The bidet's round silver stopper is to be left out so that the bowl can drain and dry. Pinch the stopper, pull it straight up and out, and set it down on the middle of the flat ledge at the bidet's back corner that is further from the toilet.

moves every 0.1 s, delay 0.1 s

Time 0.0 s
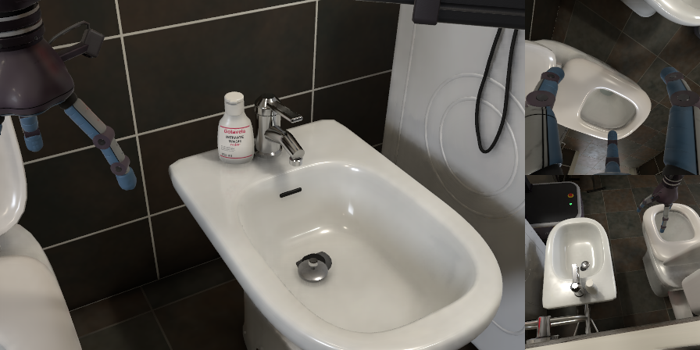C535 R442586373500600500547500412142t500418647i571541647m429541647e466524366

hold
R505500503500502500500t500506500i495497500m505497500
R512500508500506500500t500512500i490494500m510494500
R524500517500512500500t500511500i490494500m510494500
R535500525500517500500t500509499i491495499m509495499
R544500531500522500500t500506500i491495500m509495500
R549500534500524500500t500505500i490495500m510495500
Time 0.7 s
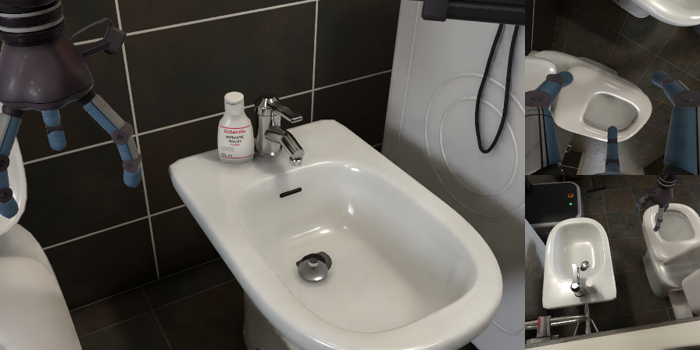C535 R447586376500600500538500407120t500431647i559534647m441534647e471524369

R550500535500525500500t500506500i490494500m510494500
R550500535500525500500t500507500i490494500m510494500
R550500535500524500500t500508500i490494500m510494500
R550500535500524500500t500508500i490494500m510494500
R551500536500524499500t500508500i490494500m510494500
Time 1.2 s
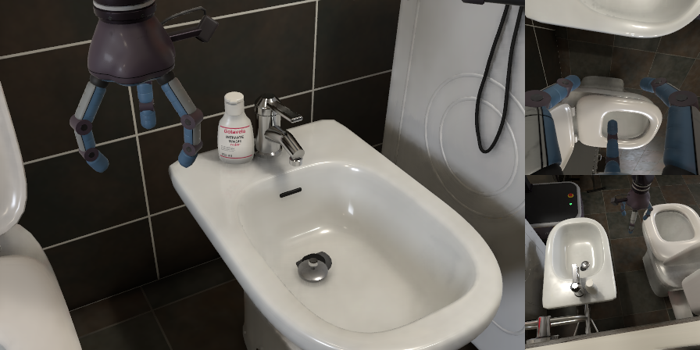C535 R466586390500600500506500400091t500442647i544525647m456525647e490524380

R551500536500525499500t500508500i490494500m510494500
R551500535500525499500t500508500i490494500m510494500
R550500535500525500500t500511500i495497500m505497500
R550500535501525500500t500512500i496498500m504498500
R550500535501525500500t500512500
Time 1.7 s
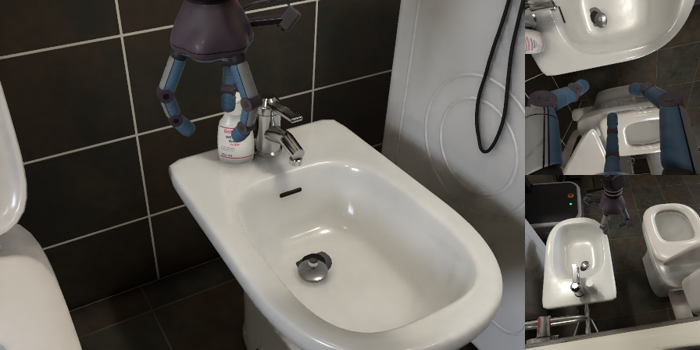C535 R486586403500600499474499404060t500455647i530517647m470517647e508524391

R550500535501525500500t500504499i492496498m508496498
R551500535500525500500t500512496i482489493m518489493
R549500534500524500500t500502500i498499500m502499500
R546500532500522499500t500501501i506503502m494503502
R539500528500519499500i510506503m490506503
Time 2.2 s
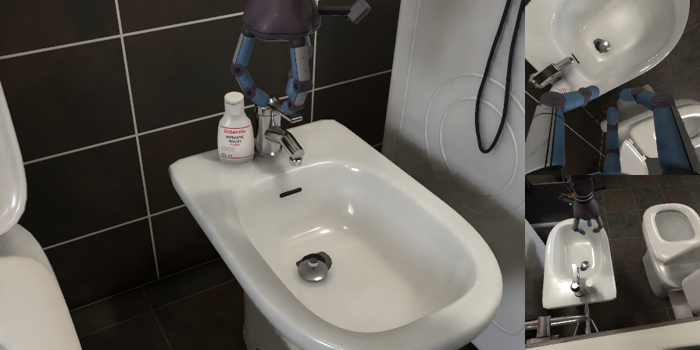C535 R505586417499600500443500418031t500471645i518510643m482510643e526524402

R531500522500515499500
R521500515500510500500
R512500508500506500500
hold
hold
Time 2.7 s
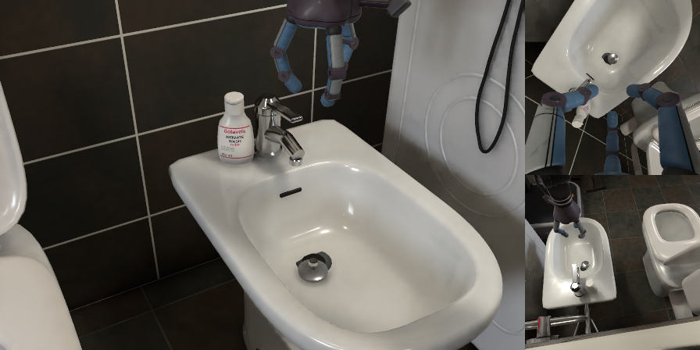C535 R517586425500600500428500430048t500468646i528516646m472516646e536524409

hold
hold
R500501500
R500504500e500504500
R500509500e500509500
R500515500e500515500
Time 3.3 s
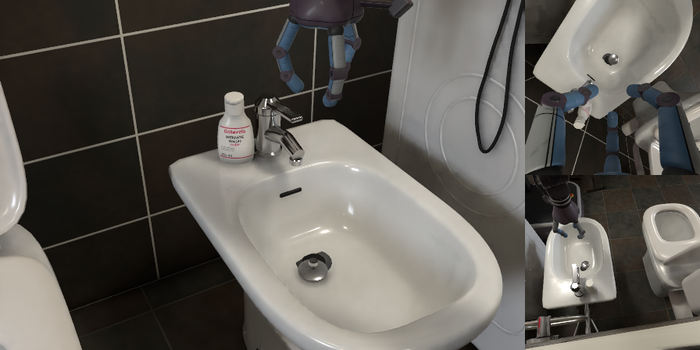C535 R517586425500600500428500431048t500468646i528516646m472516646e536525409

R500521500e500521500
R500527500e500526500
R500532500e500529500
R500537500e500531500
R500537500e500531500
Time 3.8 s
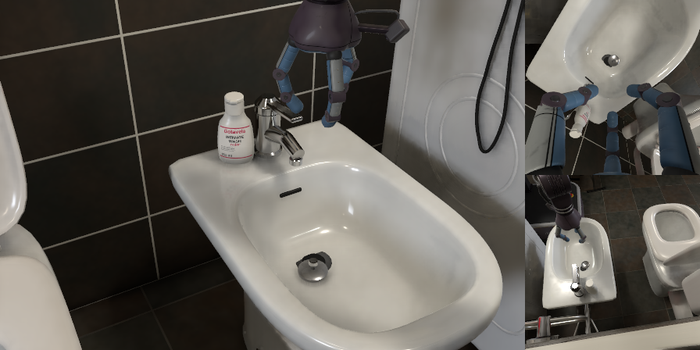C535 R517595425500600500428500431048t500468646i528516646m472516646e536532409

R500538500e500531500
R500539500e500531500
R500538500e500531500
R500538500e500531500
R500538500e500531500
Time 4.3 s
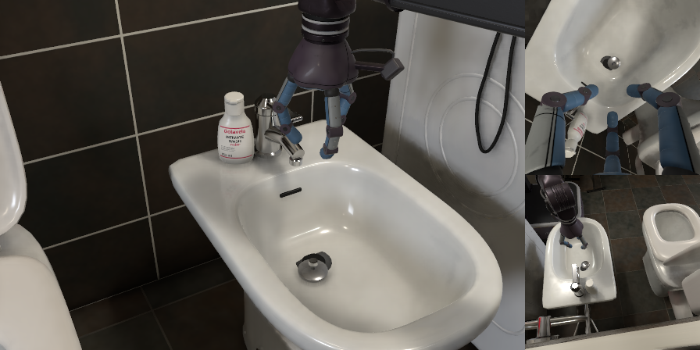C535 R517608425500600500428500431048t500468646i528516646m472516646e536545409

R500538500e500531500
R500538500e500531500
R500538500e500531500
R500538500e500531500
R500538500e500531500
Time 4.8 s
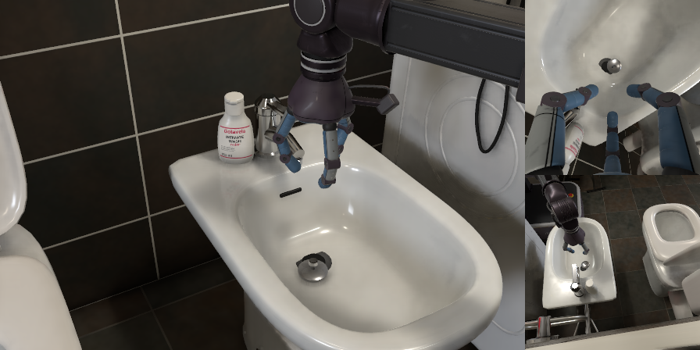C535 R517620425500600500428500431048t500468646i528516646m472516646e536557409

R500539500e500531500
R500538500e500531500
R500538500e500531500
R500538500e500531500
R500538500e500531500
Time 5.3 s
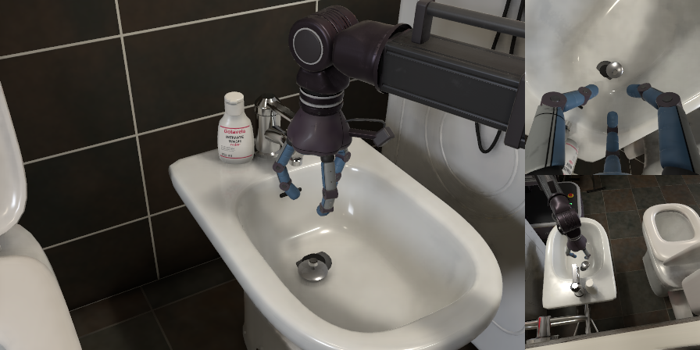C535 R517633425500600500428500431048t500468646i528516646m472516646e536570409

R500538500e500531500
R500538500e500531500
R500538500e500531500
R500538500e500531500
R500536500e500531500
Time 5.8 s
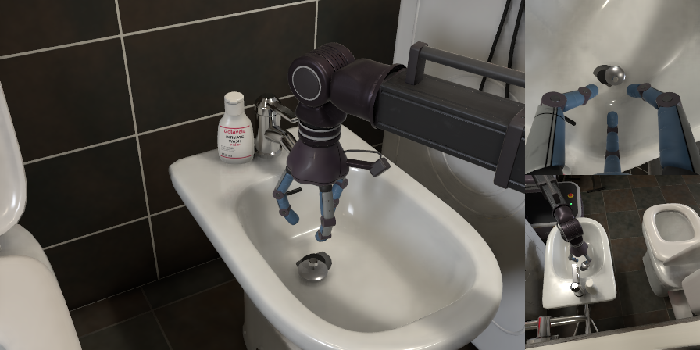C535 R517645425500600500428500431048t500468646i528516646m472516646e536582409

R500533500e500531500
R500528500e500528500
R500521500e500521500
R500513500e500513500
hold
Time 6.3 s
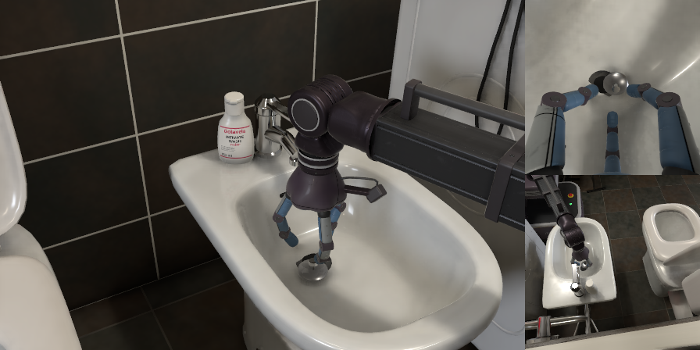C535 R518656426500600500428500431048t500468646i528516646m472516646e536594409

hold
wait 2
R500502500
R500508500e500508499
R500516500e500516499
R500522500e500522499
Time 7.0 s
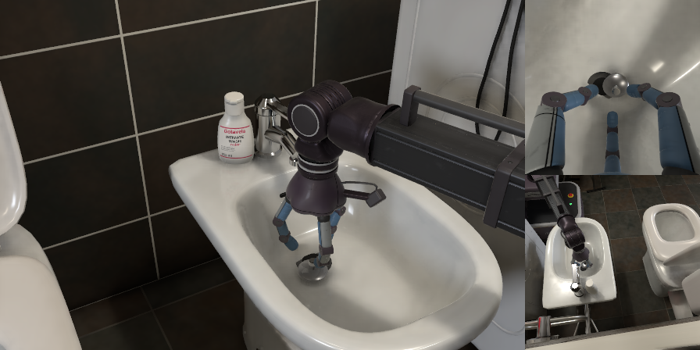C535 R518658426500600500428500431048t500468646i528516646m472516646e536596409

R500522500e500522499
R500515500
hold
hold
hold
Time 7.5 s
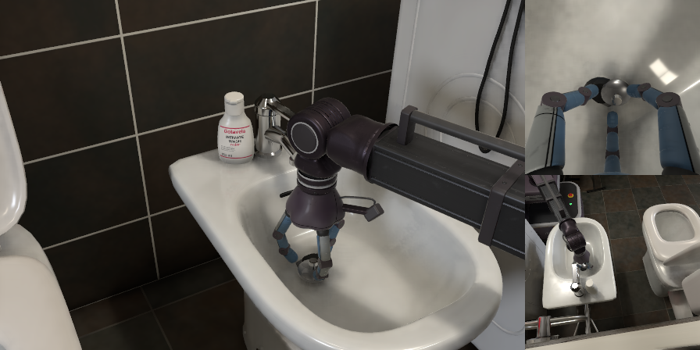C535 R518664426500600500428500431048t500468646i528516646m472516646e536603409

R500500498
R500500496
R500500495
R501500495
R501500496
hold
Rt500505500i496498500m504498500
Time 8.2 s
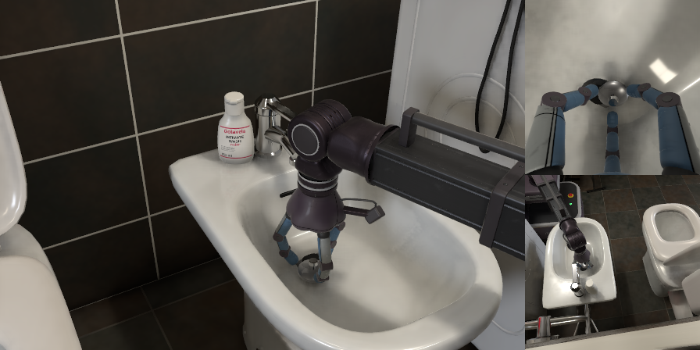C535 R518664424500600500428500431048t500468646i528516646m472516646e537603408

hold
Rt500505500i496498500m504498500
Rt500505500i496498500m504498500
Rt500505500i496498500m504498500
Rt500505500i496497500m504498500
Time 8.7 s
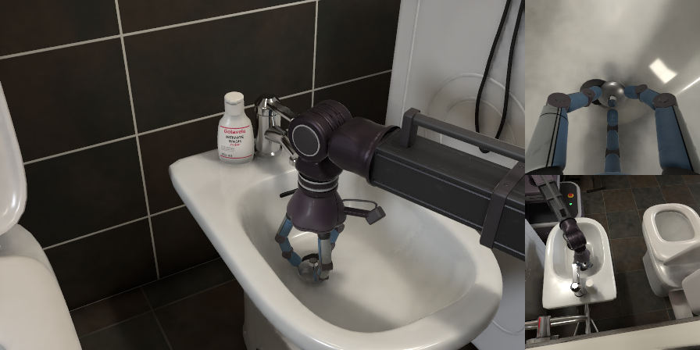C535 R518664424500600500428500431037t500475646i523514646m477514646e537603407

Rt500505500i496497500m504497500
Rt500505500i496497500m504497500
Rt500505500i496498500m504497500
Rt500505500i496498500m504498500
Rt500505500i496498500m504498500
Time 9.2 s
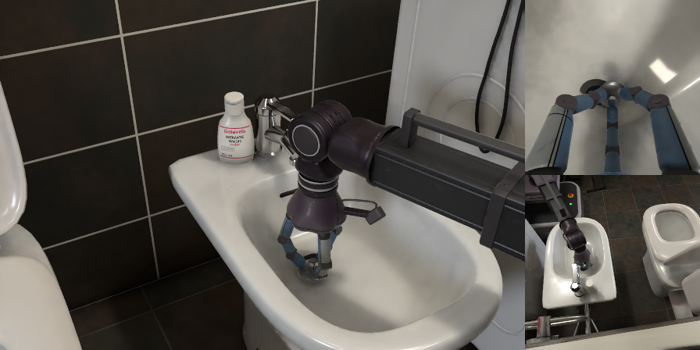C535 R518664424500600500428500431022t500483646i517510647m483510647e537603407

Rt500505500i496498500m504498500
Rt500505500i496498500m504498500
Rt500503500i496497500m504497500
Rt500505497i492495496m508495496
Rt500517490i478487485m522487485
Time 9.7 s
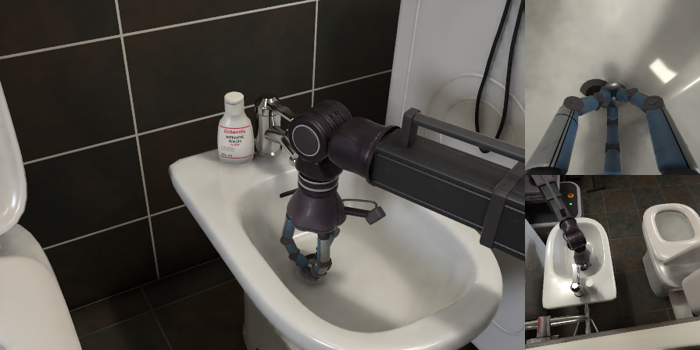C535 R518664424500600500428500431013t500488647i514508647m486508647e537603407

Rt500527481i467482471m533481471
Rt500528479i465481468m535481468
Rt500527480i466481469m534481469
Rt500526481i466481470m534481470
hold
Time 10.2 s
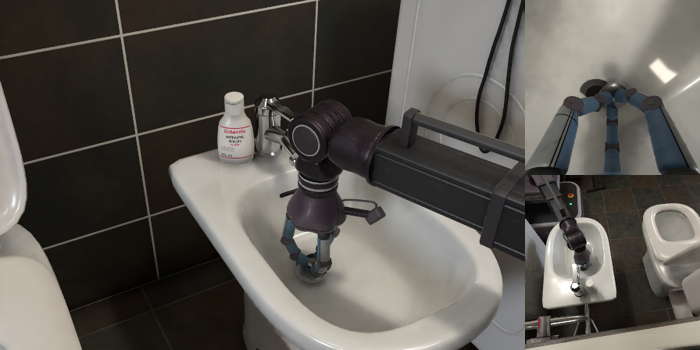C535 R518664424500600500428500431008t500491645i511506645m488506645e537603407

hold
R500499500
R500494500e499494500
R500486500e499487500
R500477500e499478500
R500469500e499472500
R500462500e499469500
R500462500e499468500
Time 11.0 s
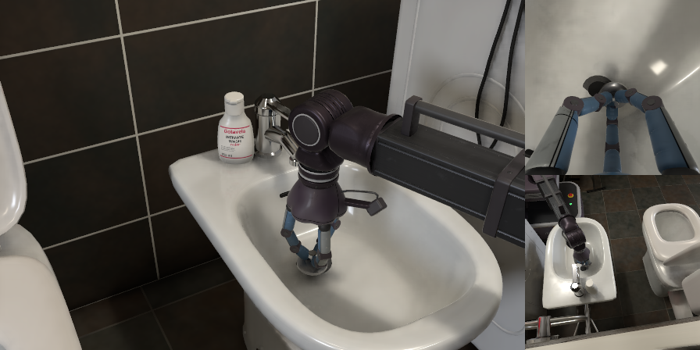C535 R518659424500600500428500431008t500491645i511506645m488506645e537598407

R500462500e500468500
R500461500e500469500
R500461500e500469500
R500461500e499469500
R500461500e499469500
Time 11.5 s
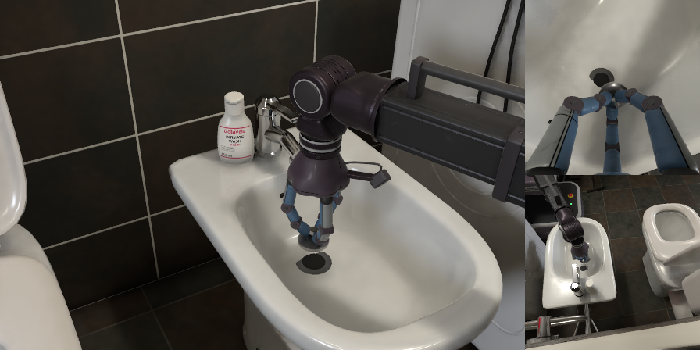C535 R518647424500600500428500431008t500491645i511506645m488506645e537585407

R500462500e499469500
R500463500e499469500
R500467500e499469500
R500474500e499474500
R500483500i466482470m534482470
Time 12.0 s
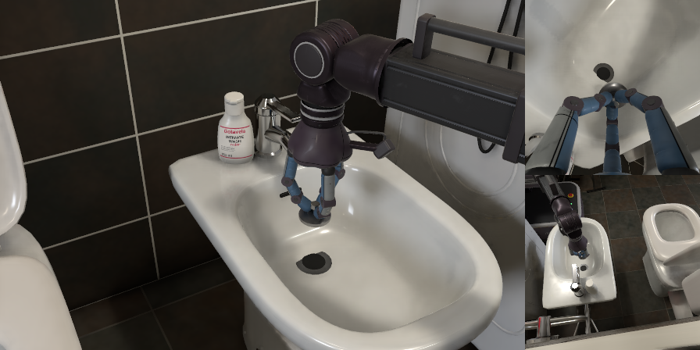C535 R518634424500600500428500431008t500491645i511506645m488506645e537573407

hold
hold
hold
hold
R510500505500501500500
R522500512500503500500
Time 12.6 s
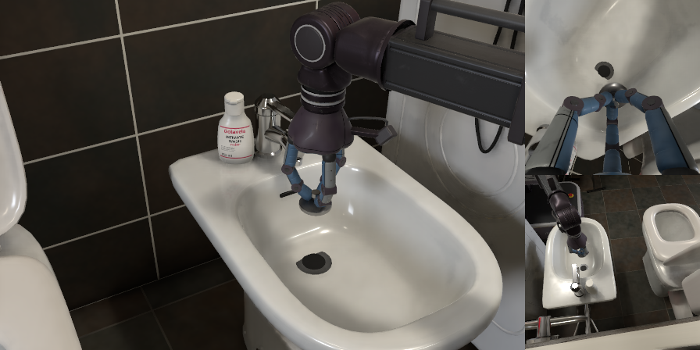C535 R518630424500600500428500431008t500491645i511506645m488506645e537568407

R537500526500505500500
R547500539500506500500
R545500553500507500500
R537500564500507500500
R520500571501508499500
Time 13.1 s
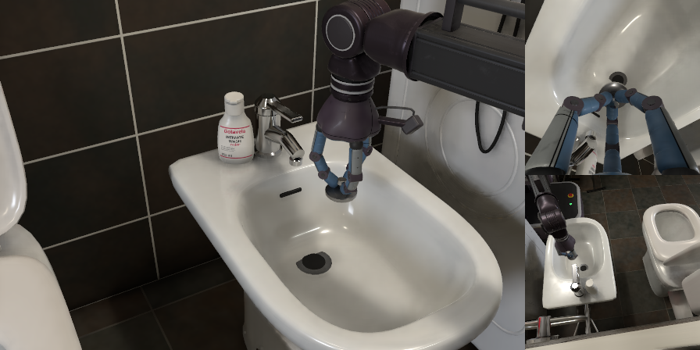C535 R530630434500600500424499435008t500491645i511506645m488506645e548568416

R505500575501508499500
R490500576501508499500
R480500575500508500500
R473500569500507500500
R471500561500507500500
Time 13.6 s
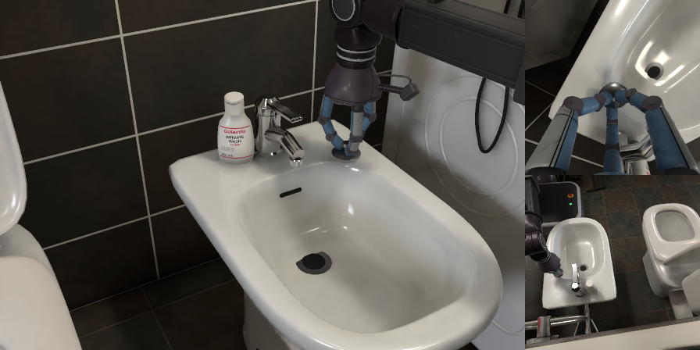C535 R533630462500600500418500443007t500491645i511506645m488506645e548568442

R473500549501506500500t500526482i465483470m535483470
R478500537
R485500523501503500500
R492500512
hold
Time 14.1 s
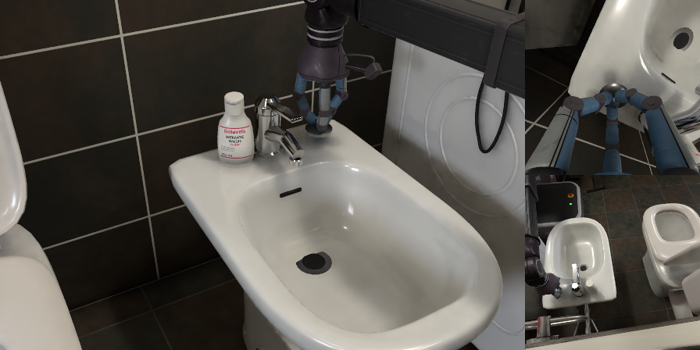C535 R523630481500600500414500450007t500491645i511506645m488506645e538568460

hold
hold
hold
R500505500e500505500
R500511500e500512500
R500517500e500517500
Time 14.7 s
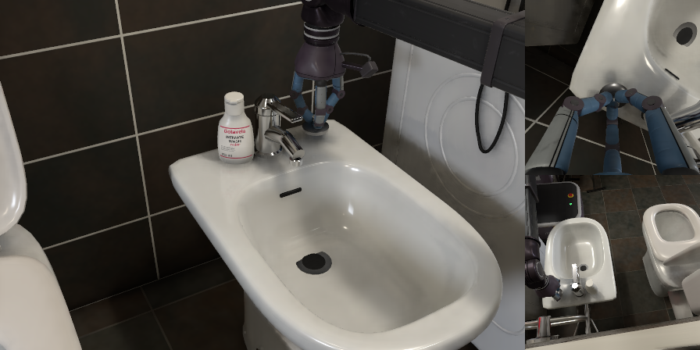C535 R522630482500600500413500450007t500491645i511506645m488506645e537568461

R500517500e500517500
hold
hold
Rt500526481i467481470m533481470
hold
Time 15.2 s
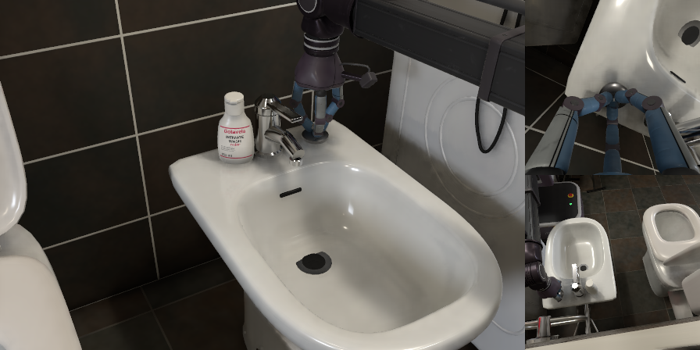C535 R523635482500600501413500450007t500491645i511506645m488506645e537573461

hold
Rt500517490i478487485m522487485
Rt500503499i496498499m504497499
Rt500499500i500500501m500500501
Rt500498500i501501500m499501500
Rt500498500i502501500m498501500
Rt500497501i502502501m498502501
Rt500489502i508505502m492505502
Rt500479503i515509503m485509503
Rt500474503i520512503m481512503
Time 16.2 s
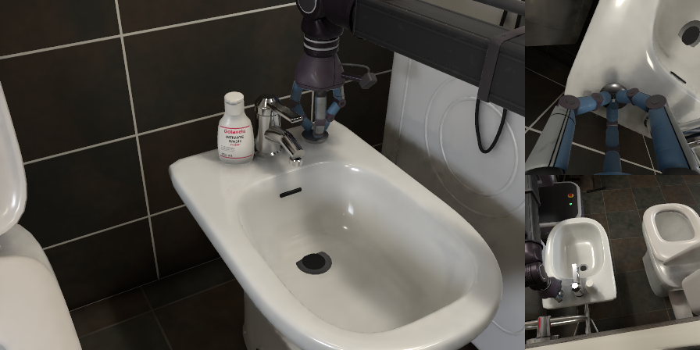C535 R523635482500600501413500450014t500487643i514508643m486508644e537574461

Rt500475503i520512503m480512503
Rt500495501i519511504m481511504
Rt500505500i507504502m492505502
Ri496497500m504497500
Ri492495500m508495500
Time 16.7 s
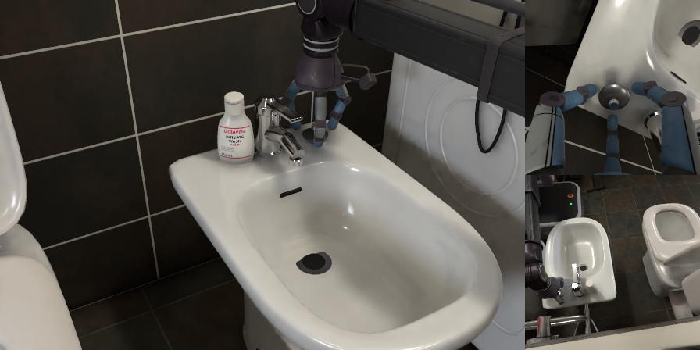C535 R522635482500600500413500450059t500467647i534520647m466520647e537574461

hold
Rm504498500
hold
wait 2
R500497500e500497500
R500490500e500490500
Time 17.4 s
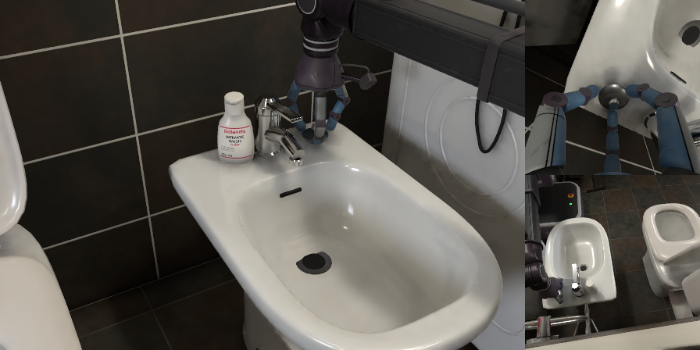C535 R522635482500600500413500450045t500469647i527515647m474515647e537574461

R500481500e500481500
R500472500e500474500
R500464500e500470500
R500462500e500469500
R500462500e500468500
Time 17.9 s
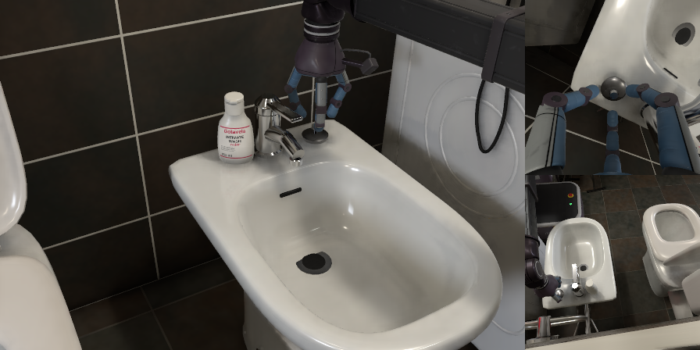C535 R522627482500600500413500450045t500469647i527515647m474515647e537567461

R500461500e500469500
R500462500e500469500
R500462500e500469500
R500463500e500469500
R500467500e500469500
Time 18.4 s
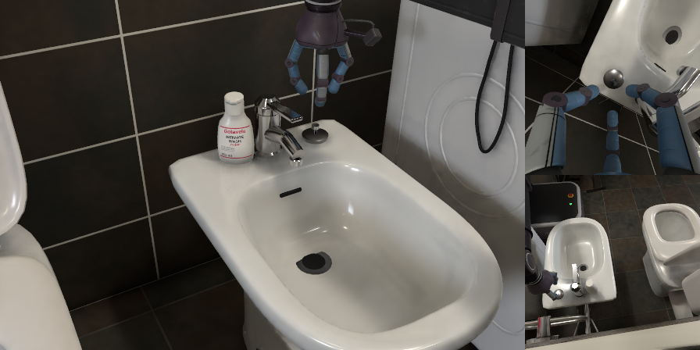C535 R522615482500600500413500450045t500469647i527515647m474515647e537554461

R500474500e500474500
hold
hold
hold
hold
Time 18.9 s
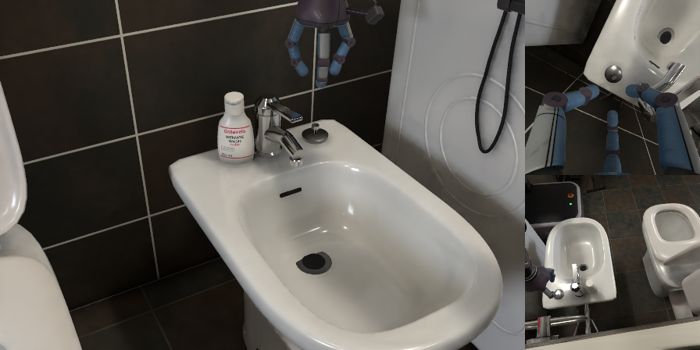C535 R522607482500600500413500450045t500469647i527515647m474515647e537545461

hold
hold
hold
hold
hold
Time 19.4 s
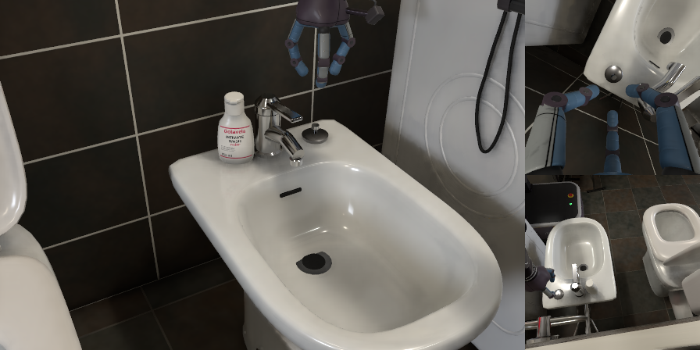C535 R522607482500600500413500450045t500469647i527515647m474515647e537545461

hold
hold
hold
hold
hold
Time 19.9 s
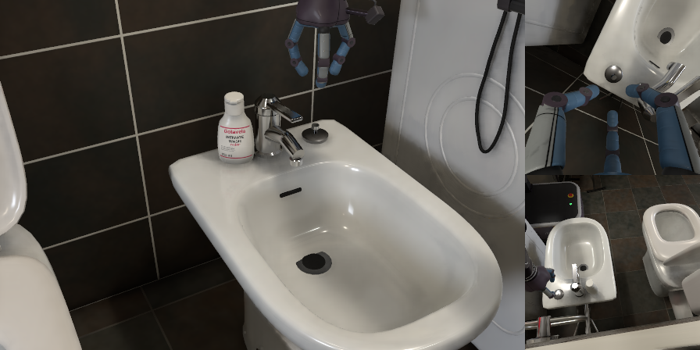C535 R522607482500600500413500450045t500469647i527515647m474515647e537545461

done
